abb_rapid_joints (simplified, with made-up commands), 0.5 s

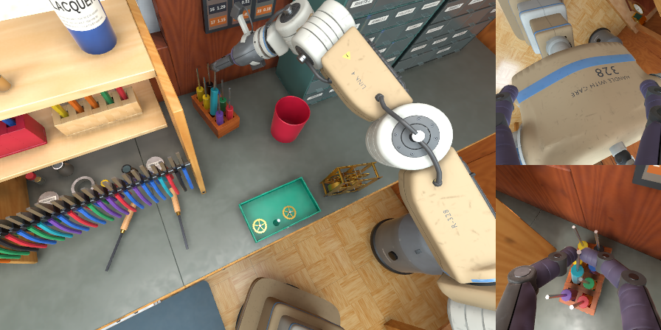R joints 117 44 -137 24 -40 40 -152, 610 -637 207, 72 -4 -69, -27 -93 -23, 1, tips 0 -9 146, 0 9 146. L joints 156 17 -131 92 14 86 -38, 252 69 342, -39 -33 -86, -4 -93 37, 126, tips 0 75 146, 0 -74 147. Torso joints 584. Camera 413 -217 664, 7 -39 -92, -94 -34 8
T_ROB_R: MoveAbsJ [116.7,44.4,-136.7,24.0,-39.6,40.1,-152.4], v10, fine, tool0;
T_ROB_R: g_MoveTo 0.9;
T_ROB_R: Set_thumb [0.0,-8.6,146.5];
T_ROB_R: Set_index [0.0,8.8,146.4];
T_ROB_L: MoveAbsJ [155.8,17.5,-130.8,92.1,14.0,86.3,-37.9], v10, fine, tool0;
T_ROB_L: g_MoveTo 126.1;
T_ROB_L: Set_thumb [0.0,74.6,146.0];
T_ROB_L: Set_index [0.0,-74.1,146.5];
Set_torso [584.0];

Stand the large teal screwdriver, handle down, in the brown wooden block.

T_ROB_R: MoveAbsJ [116.6,44.9,-135.8,25.0,-39.8,39.0,-152.7], v10, fine, tool0;
T_ROB_R: g_MoveTo 0.0;
T_ROB_R: Set_thumb [0.0,-4.6,145.0];
T_ROB_R: Set_index [0.0,2.7,144.1];
